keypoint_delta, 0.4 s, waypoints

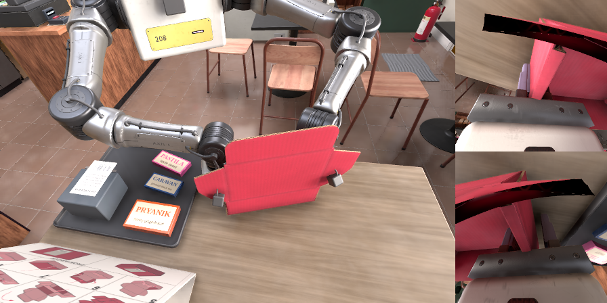R -54 541 379, 1 100 0, -99 1 -15, 35. L 172 539 411, 0 100 0, -99 0 -13, 9. Camera 1434, -6 72 69, 100 8 0

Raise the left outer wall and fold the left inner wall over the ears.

R499500500 L498501500475500496527500503
